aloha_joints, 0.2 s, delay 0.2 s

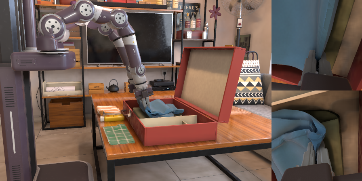R joints -11 61 25 76 -8 1 112, 528 -98 97, 27 5 -96, -96 6 -27, 7. L joints -13 55 45 55 1 10 -80, 533 76 94, 25 -6 -97, -97 4 -25, 8. Torso joints 639. Base. Camera 171 -1273 423, 24 95 -18, 97 -24 0
[-0.235, 0.956, 0.779, 0.968, 0.009, 0.175, -1.397, 0.09, -0.193, 1.072, 0.439, 1.330, -0.134, 0.020, 1.954, 0.08, 0.639, 0.000, 0.000, 0.000]

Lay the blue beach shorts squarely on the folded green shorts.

[-0.240, 0.980, 0.795, 0.969, -0.014, 0.144, -1.360, 0.05, -0.199, 1.083, 0.490, 1.294, -0.129, 0.015, 1.950, 0.06, 0.639, 0.000, 0.000, 0.000]
